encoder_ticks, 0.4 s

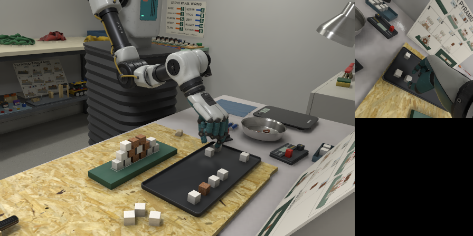R joints 32 -3 85 2 -76 -7, 607 -199 59, 0 0 -100, 99 13 0, 14, tips 15 26 124, 15 67 126, 6 44 74, -10 40 66, -21 39 59. Torso joints 297. Base. Camera 1059 -803 399, -65 67 -35, 70 71 6
2414,2018,3019,2068,1180,1969,14,15,26,124,15,67,126,6,44,74,-10,40,66,-21,39,59,297,0,0,2048

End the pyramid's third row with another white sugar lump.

2409,2019,3011,2070,1194,1969,14,15,26,124,15,67,126,6,44,74,-10,40,66,-21,40,59,297,0,0,2048
